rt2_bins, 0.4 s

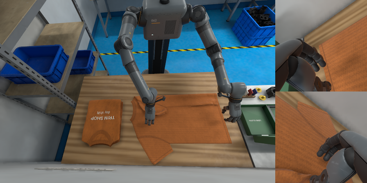R 695 -94 41, 0 -1 -100, 99 -11 0, 44, tips 17 17 123, 26 77 125, 6 77 124, -15 77 121. L 686 412 79, 0 -1 -100, -99 -17 0, 33, tips 16 -22 124, 26 -72 125, 6 -72 125, -15 -72 121. Base. Camera 963 -119 957, -48 -8 -87, -2 100 -8

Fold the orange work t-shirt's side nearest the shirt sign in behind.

0 159 129 158 128 127 140 157 128 131 128 128 124 127 128 127 128 128 125 128 128 128 128 128 128 128 167 128 128 128 128 128 128 128 128 128 128 128 128 128 128 128
